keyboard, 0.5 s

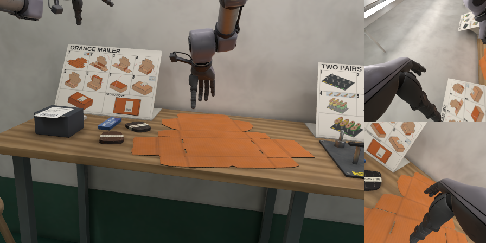R 58 238 1020, 0 100 0, 15 0 99, 96, tips 15 -12 123, 26 105 124, 5 106 125, -16 106 122, -40 102 103. L -282 -27 1052, 13 58 81, -75 58 -30, 96, tips 15 12 123, 26 -105 124, 5 -106 125, -16 -106 122, -40 -102 103. Base. Camera 371, 2 29 96, 100 -6 0

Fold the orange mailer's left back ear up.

L> d41 f85 s76 k28 e19 j8
